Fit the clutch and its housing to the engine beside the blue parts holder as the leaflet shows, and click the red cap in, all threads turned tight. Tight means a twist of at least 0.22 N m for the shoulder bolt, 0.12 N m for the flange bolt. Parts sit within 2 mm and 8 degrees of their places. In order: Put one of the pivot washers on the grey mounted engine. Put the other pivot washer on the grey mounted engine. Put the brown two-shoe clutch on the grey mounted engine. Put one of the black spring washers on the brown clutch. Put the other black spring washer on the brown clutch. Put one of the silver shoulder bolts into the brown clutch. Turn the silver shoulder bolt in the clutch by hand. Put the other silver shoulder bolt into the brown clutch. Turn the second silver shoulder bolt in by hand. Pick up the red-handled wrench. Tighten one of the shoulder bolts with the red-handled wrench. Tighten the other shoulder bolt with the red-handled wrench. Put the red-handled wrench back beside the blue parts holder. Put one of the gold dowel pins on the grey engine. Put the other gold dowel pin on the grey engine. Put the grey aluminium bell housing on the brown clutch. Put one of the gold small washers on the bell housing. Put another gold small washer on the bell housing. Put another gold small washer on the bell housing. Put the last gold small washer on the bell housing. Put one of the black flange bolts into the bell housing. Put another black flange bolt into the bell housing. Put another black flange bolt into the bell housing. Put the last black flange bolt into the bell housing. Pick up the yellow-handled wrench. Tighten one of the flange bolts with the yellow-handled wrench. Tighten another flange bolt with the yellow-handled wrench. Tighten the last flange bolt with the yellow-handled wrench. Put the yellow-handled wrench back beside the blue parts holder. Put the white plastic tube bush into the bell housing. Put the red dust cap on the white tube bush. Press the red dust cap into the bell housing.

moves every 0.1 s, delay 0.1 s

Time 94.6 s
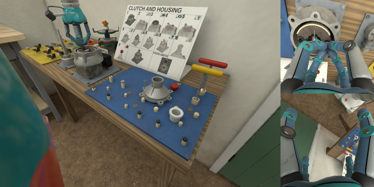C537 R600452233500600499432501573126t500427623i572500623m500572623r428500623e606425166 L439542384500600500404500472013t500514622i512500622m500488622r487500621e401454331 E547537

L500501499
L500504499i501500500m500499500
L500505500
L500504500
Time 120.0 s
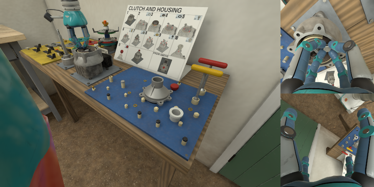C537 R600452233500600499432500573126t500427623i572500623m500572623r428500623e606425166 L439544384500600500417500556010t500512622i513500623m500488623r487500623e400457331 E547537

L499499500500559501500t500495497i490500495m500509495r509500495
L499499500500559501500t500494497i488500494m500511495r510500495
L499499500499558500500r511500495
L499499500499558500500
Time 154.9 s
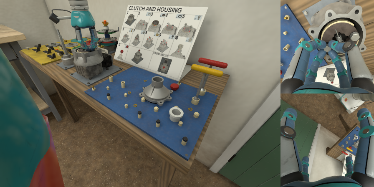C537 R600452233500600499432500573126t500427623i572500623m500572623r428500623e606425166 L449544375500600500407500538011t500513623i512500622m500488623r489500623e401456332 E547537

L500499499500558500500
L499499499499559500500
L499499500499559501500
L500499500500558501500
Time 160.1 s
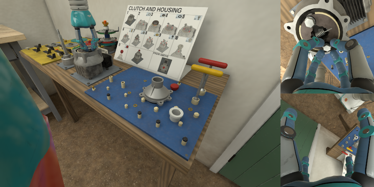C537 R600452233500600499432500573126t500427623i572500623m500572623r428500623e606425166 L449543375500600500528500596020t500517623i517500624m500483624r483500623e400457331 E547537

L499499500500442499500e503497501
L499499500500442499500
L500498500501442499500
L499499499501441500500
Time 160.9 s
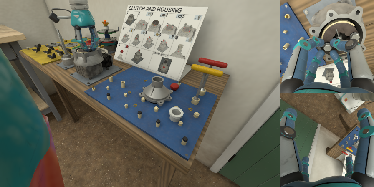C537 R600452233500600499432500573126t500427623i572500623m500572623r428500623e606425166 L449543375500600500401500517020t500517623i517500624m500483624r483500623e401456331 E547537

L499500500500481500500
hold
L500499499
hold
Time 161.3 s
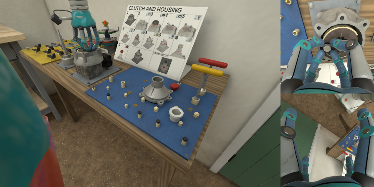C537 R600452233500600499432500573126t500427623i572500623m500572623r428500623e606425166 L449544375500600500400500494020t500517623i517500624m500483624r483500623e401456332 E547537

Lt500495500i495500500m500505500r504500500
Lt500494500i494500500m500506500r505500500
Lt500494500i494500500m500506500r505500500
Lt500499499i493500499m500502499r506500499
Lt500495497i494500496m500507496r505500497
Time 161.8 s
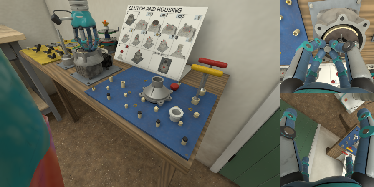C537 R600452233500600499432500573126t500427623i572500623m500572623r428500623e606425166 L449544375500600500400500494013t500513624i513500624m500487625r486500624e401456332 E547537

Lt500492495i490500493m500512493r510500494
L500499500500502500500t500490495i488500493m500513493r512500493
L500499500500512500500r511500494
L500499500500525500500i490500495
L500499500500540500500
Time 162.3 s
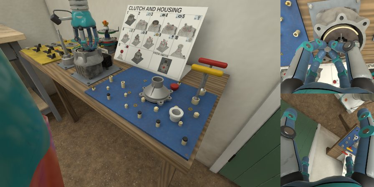C537 R600452233500600499432500573126t500427623i572500623m500572623r428500623e606425166 L449544375500600500400500501011t500512623i511500623m500488623r488500623e401456332 E547537

L500499500500551501500
L500499500500556501500
L500499500500558500500
L500498500499559500500
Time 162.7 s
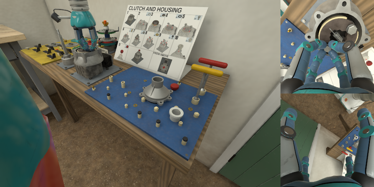C537 R600452233500600499432500573126t500427623i572500623m500572623r428500623e606425166 L449544375500600500424500565011t500512623i511500623m500488623r488500623e401457332 E547537

L500498500500559501500
L500499500500558501500
L500498500500558500500
L500498500499558500500
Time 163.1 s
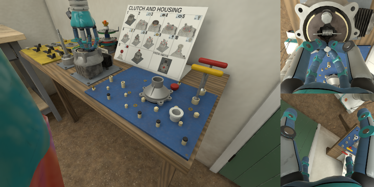C537 R600452233500600499432500573126t500427623i572500623m500572623r428500623e606425166 L449544375500600500499500600011t500512623i511500623m500488623r488500622e401457331 E547537

L500498499499558500500
L500498499500559501500
L500498499500559501500
L500498499499558500500
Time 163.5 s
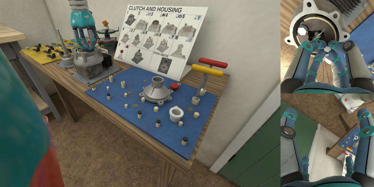C537 R600452233500600499432501573126t500427623i572500623m500572623r428500623e606425166 L449544375500600500576500566011t500512623i511500623m500488623r488500622e401457331 E547537

L500498499499558500500
L500498499500559500500
L500498499500559501500
L500498499500558501500e502498501
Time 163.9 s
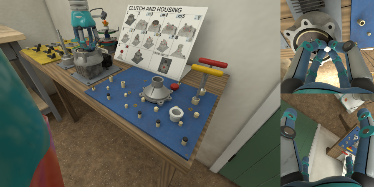C537 R600452233500600499432501573126t500427623i572500623m500572623r428500623e606425166 L449544375500600500599500485011t500512623i511500623m500488623r488500622e401457331 E547537

L500498499499558501500
L500498499499558500500
L499498499499558500500
L499498499500558501500
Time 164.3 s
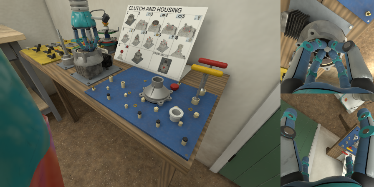C537 R600452233500600499432501573126t500427623i572500623m500572623r428500623e606425166 L449544375500600500553500415011t500512623i511500623m500488623r488500623e401457331 E547537

L500498499500556501500
L499498499500546500500
L499498499499534500500
L499498499500519501500
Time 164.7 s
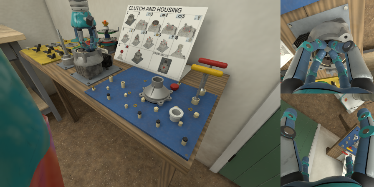C537 R600452233500600499432501573126t500427623i572500623m500572623r428500623e606425166 L449544375500600500478500402011t500512623i511500623m500488623r488500623e401457331 E547537

hold
hold
Lt500493497i493500497m500510495r508500497
Lt500498499i497500499m500504499r503500499
Lt500501500i501500500m500499500r499500500
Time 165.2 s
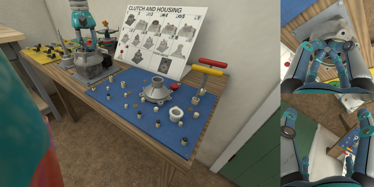C537 R600452233500600499432500573126t500427623i572500623m500572623r428500623e606425166 L449544375500600500462500407012t500512623i511500623m500487624r487500623e401457331 E547537

Lt500502500i502500500m500498500r498500500
Lt500503499i503500499m500497499r497500499
Lt500503499i503500499m500497499r497500499
L500499500r498500500
Li502500500
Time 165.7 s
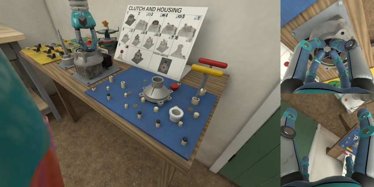C537 R600452233500600499432500573126t500427623i572500623m500572623r428500623e606425166 L449544375499600500462500407018t500516623i514500622m500484623r485500622e401457331 E547537

L500498500500498499500i502500501r499500501
L500497500500488499500
L499497500500475500500
L500498499500460500500
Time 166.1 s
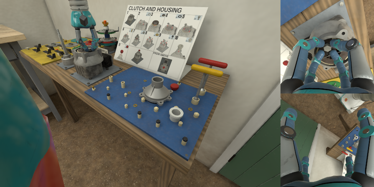C537 R600452233500600499432500573126t500427623i572500623m500572623r428500623e606425166 L449544375500600500469500405021t500517623i516500623m500483623r483500623e401457331 E547537

L500499499500449499500
L500499499501444499500
L499498500501442500500
L499498499500442500500
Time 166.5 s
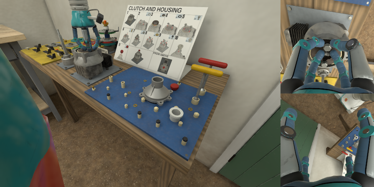C537 R600452233500600499432500573126t500427623i572500623m500572623r428500623e606425166 L449543375500600500537500407021t500517623i517500623m500483623r483500623e401457331 E547537

L499499500500441499500
L500499500501441499500
L500499499501442499500
L500499499501442499500
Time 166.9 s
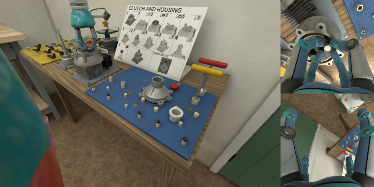C537 R600452233500600499432500573126t500427623i572500623m500572623r428500623e606425166 L449543375500600500595500468021t500517623i517500623m500483623r483500623e401457331 E547537

L499499500500442500500
L499499500500442500500
L500499499501441499500e501498500
L500498499501441499500
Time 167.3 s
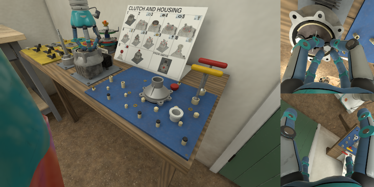C537 R600452233500600499432500573126t500427623i572500623m500572623r428500623e606425166 L449543375500600500586500551021t500517623i517500623m500483623r483500623e401457331 E547537

L500498500501442499500
L499499500500442500500
L499499500500442500500
L500499499501442499500
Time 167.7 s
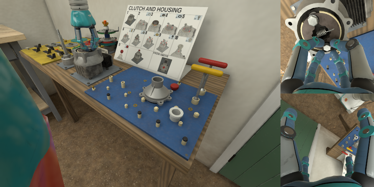C537 R600452233500600499432500573126t500427623i572500623m500572623r428500623e606425166 L449543375500600500518500598021t500517623i517500623m500483623r483500623e401457331 E547537

L500499499501442499500
L499498499500441499500
L499499500500441500500
L500499500500442500500
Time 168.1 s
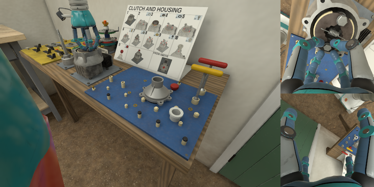C537 R600452233500600499432500573126t500427623i572500623m500572623r428500623e606425166 L449543375500600500437500577021t500517623i517500623m500483623r483500623e401457331 E547537

L500499500501445499500
L500499500501454499500
L499500499500466500500
L499501499500481500500
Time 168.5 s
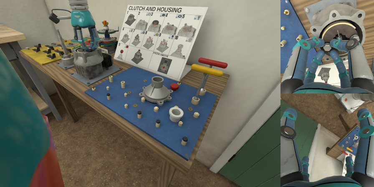C537 R600452233500600499432500573126t500427623i572500623m500572623r428500623e606425166 L449543375500600500401500510021t500517623i517500623m500483623r483500623e401457331 E547537

hold
hold
hold
Lt500496501i495500500m500505500r505500500
hold
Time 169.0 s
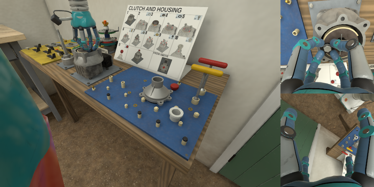C537 R600452233500600499432500573126t500427623i572500623m500572623r428500623e606425166 L449544375500600500400500493021t500517623i517500623m500483623r483500623e401457331 E547537

Lt500496500i495500500m500505500r506500500
Lt500496500i494500500m500505500r506500500
Lt500498499i497500499m500503499r503500499
L500499500t500494497i493500496m500508496r508500495
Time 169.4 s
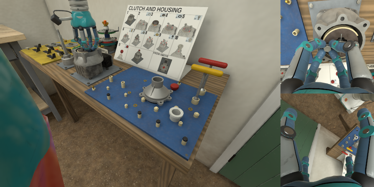C537 R600452233500600499432500573126t500427623i572500623m500572623r428500623e606425166 L449544375500600500400500493014t500513624i513500624m500486624r487500624e401457331 E547537

Lt500491495i488500493m500513493r513500492
Lm500512493
L500499500500507500500r511500494
L500499500500518500500
L500498500500532500500
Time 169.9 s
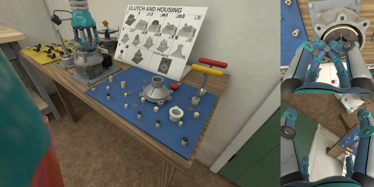C537 R600452233500600499432500573126t500427623i572500623m500572623r428500623e606425166 L449544375500600500400500497012t500513623i511500623m500488623r488500623e401457331 E547537

L500498500499546500500
L500498500499555501500
L500498500500558501500
L500498499500558500500
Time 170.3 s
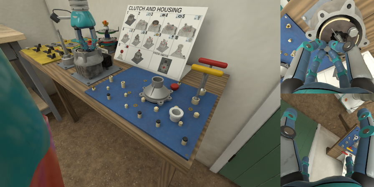C537 R600452233500600499432500573126t500427623i572500623m500572623r428500623e606425166 L449544375500600500417500556012t500512623i511500623m500488623r488500623e401457332 E547537

L500498499500558500500
L500498500500559501500
L500498500499559501500
L500498500499559500500
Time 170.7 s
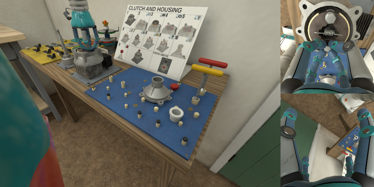C537 R600452233500600499432501573126t500427623i572500623m500572623r428500623e606425166 L449544375500600500489500599012t500512623i511500623m500488623r488500623e400457331 E547537

L500498499500559500500
L500498499500558500500
L500498499499558501500
L500498499499559501500
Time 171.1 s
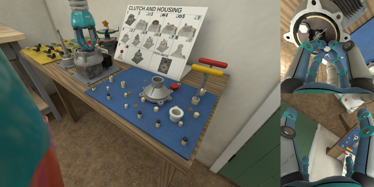C537 R600452233500600499432501573126t500427623i572500623m500572623r428500623e606425166 L449544375500600500568500573012t500512623i511500623m500487623r488500623e400458331 E547537

L500498499500559500500
L500498499500558500500
L500498499500558501500
L500498500499559501500
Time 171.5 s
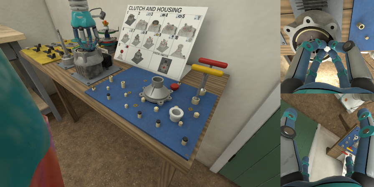C537 R600452233500600499432501573126t500427623i572500623m500572623r428500623e606425166 L449544375500600500600500496012t500512623i511500623m500487623r488500623e400458331 E547537

L500498500499559501500
L500498499499559500500
L500498499500559500500
L499498499500558501500
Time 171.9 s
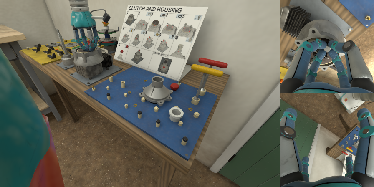C537 R600452233500600499432501573126t500427623i572500623m500572623r428500623e606425166 L449544375500600500561500421012t500512623i511500623m500487623r488500623e400458331 E547537

L499498499500557501500
L500498500499551501500
L499498500499541500500e502498501
L499498500500526500500
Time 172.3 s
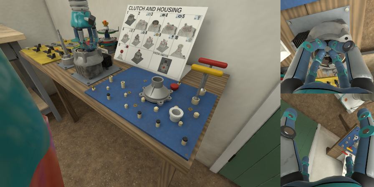C537 R600452233500600499432500573126t500427623i572500623m500572623r428500623e606425166 L449544375500600500484500401012t500512623i511500623m500487623r488500623e400458331 E547537

L500498500500512500500t500493496i491500495m500510495r509500495
Lt500494497i492500496m500509496r508500497
Li493500496m500508496r507500497
hold
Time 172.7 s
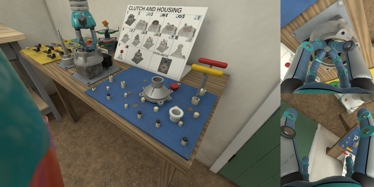C537 R600452233500600499432500573126t500427623i572500623m500572623r428500623e606425166 L449544375500600499461500408012t500513623i511500623m500487623r488500623e400458332 E547537

Lt500497498i496500498m500504498r504500498
Lt500499500i499500500m500501500r500500499
Lt500501500i501500500m500499500r499500500
Lt500503500i503500500m500497500r497500500
L499498499t500504500i504500500m500496500r496500500
Li503500500m500497500r497500500
Lt500501500i503500500
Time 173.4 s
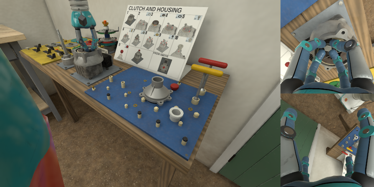C537 R600452233500600499432500573126t500427623i572500623m500572623r428500623e606425166 L449544375500600500461500408018t500516624i514500623m500485623r485500623e400458331 E547537

hold
L500499500500494500500
L500498500500483500500
L500497499501470500500
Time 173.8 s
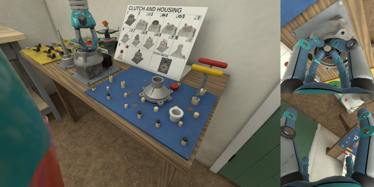C537 R600452233500600499432500573126t500427623i572500623m500572623r428500623e606425166 L449544375500600500464500407021t500517624i517500623m500483623r483500623e400458331 E547537

L499497499501457500500
L499498500501449499500
L499499500500445499500
L500499500500445499500
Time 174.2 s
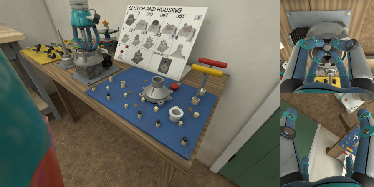C537 R600452233500600499432500573126t500427623i572500623m500572623r428500623e606425166 L449543375500600500521500402021t500517624i517500623m500483623r483500623e400457331 E547537

L500499499501445500500
L500499499501445500500
L499499499501445499500
L499499500501444499500
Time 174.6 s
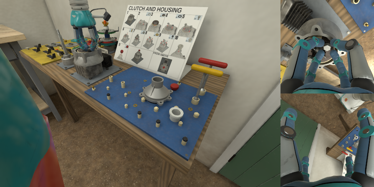C537 R600452233500600499432500573126t500427623i572500623m500572623r428500623e606425166 L449543375500600500586500449021t500517624i517500623m500483623r483500623e400458331 E547537

L499499500500444499500
L500499500500445499500
L500499499501445500500
L500498499501445500500
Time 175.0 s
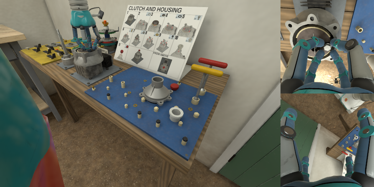C537 R600452233500600499432500573126t500427623i572500623m500572623r428500623e606425166 L449543375500600500596500528021t500517624i517500623m500483623r483500623e400458331 E547537

L499498499501445499500
L499499500500445499500
L500499500500445499500
L500499500501444500500
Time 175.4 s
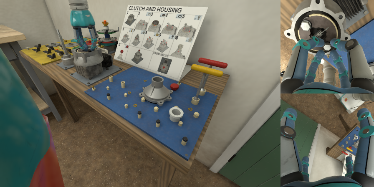C537 R600452233500600499432500573126t500427623i572500623m500572623r428500623e606425166 L449543375500600500546500589021t500517624i517500623m500483623r483500623e400458331 E547537

L500499499501444500500
L500499499500445499500
L499498500500445499500
L499499500501445500500e501497500
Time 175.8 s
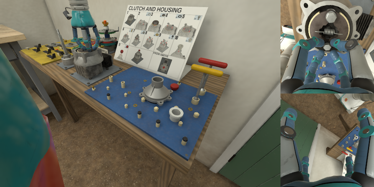C537 R600452233500600499432500573126t500427623i572500623m500572623r428500623e606425166 L449543375500600500466500594021t500517624i517500623m500483623r483500623e400458331 E547537

L500499499501445500500
L500499500501452499500
L499500500500463499500
L499500500500476500500
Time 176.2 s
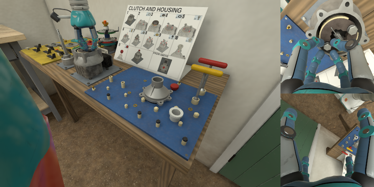C537 R600452233500600499432500573126t500427623i572500623m500572623r428500623e606425166 L449544375500600500410500544021t500517624i517500623m500483623r483500623e400457331 E547537

L500500499500489500500
hold
hold
Lm500499500
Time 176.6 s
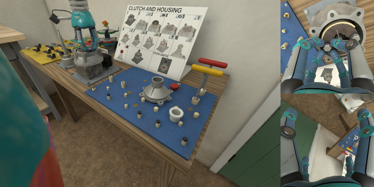C537 R600452233500600499432500573126t500427623i572500623m500572623r428500623e606425166 L449544375500600500403500523021t500517624i517500623m500483623r483500623e400457331 E547537

Lt500494500i495500500m500505500r506500500
hold
Lt500494500i495500500m500505500r506500500
Lt500498499i494500500m500506500r502500499
Lt500497498i498500499m500502499r504500498
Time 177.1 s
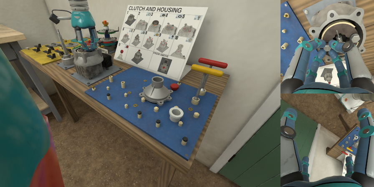C537 R600452233500600499432500573126t500427623i572500623m500572623r428500623e606425166 L449544375500600500403500523012t500513624i513500624m500487624r487500624e401457331 E547537

Lt500493496i493500496m500507496r509500495
Lt500490495i489500493m500510493r513500493
Lt500492496i491500495m500508495r511500495
L500498500500506500500t500493497i492500496m500508496
L500498500500517500500r510500496
